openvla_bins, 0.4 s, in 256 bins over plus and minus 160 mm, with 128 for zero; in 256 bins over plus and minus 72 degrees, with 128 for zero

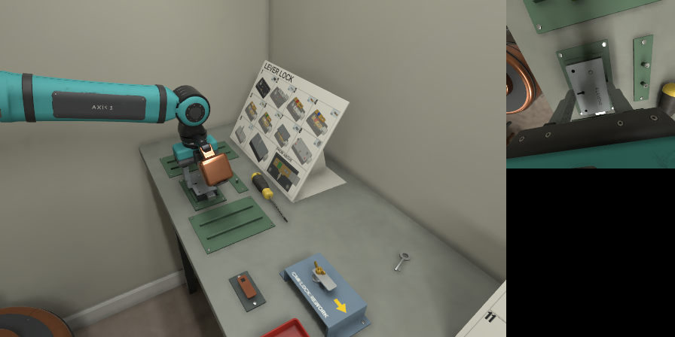R -151 31 892, 2 82 57, 88 -29 38, 58. Camera 574, -2 -82 -57

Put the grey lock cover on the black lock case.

128 129 128 128 128 128 111
